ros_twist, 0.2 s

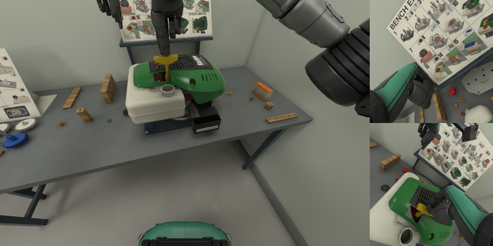R 584 60 315, 1 1 -100, 98 19 1, 0, tips 11 44 123, 21 49 123, 4 61 127, -10 43 56, -22 42 51. L 781 250 339, 18 12 -98, -96 -22 -20, 0, tips 21 -44 80, 17 -48 125, 6 -43 74, -10 -40 66, -22 -39 60. Base. Head 0 35. Camera 186 0 446, 66 0 -75, 0 -100 0

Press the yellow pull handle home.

right_twist: {linear: {x: 0.001, y: -0.001, z: 0.128}, angular: {x: 0.00, y: -0.02, z: -0.01}}
right_gripper: {position: 0.000}
right_thumb: {thumb_x: 0.000, thumb_y: 0.000, thumb_z: 0.000}
right_index: {index_x: 0.000, index_y: 0.000, index_z: 0.000}
right_middle: {middle_x: 0.000, middle_y: 0.000, middle_z: 0.000}
right_ring: {ring_x: 0.000, ring_y: 0.000, ring_z: 0.000}
right_little: {little_x: 0.000, little_y: 0.000, little_z: 0.000}
left_twist: {linear: {x: 0.000, y: 0.000, z: 0.000}, angular: {x: 0.00, y: 0.00, z: 0.00}}
left_gripper: {position: 0.000}
left_thumb: {thumb_x: 0.000, thumb_y: 0.000, thumb_z: 0.000}
left_index: {index_x: 0.000, index_y: 0.000, index_z: 0.000}
left_middle: {middle_x: 0.000, middle_y: 0.000, middle_z: 0.000}
left_ring: {ring_x: 0.000, ring_y: 0.000, ring_z: 0.000}
left_little: {little_x: 0.000, little_y: 0.000, little_z: 0.000}
cmd_vel: {linear: {x: 0.000, y: 0.000}, angular: {z: 0.00}}
head: {pan: 0.00, tilt: 0.00}
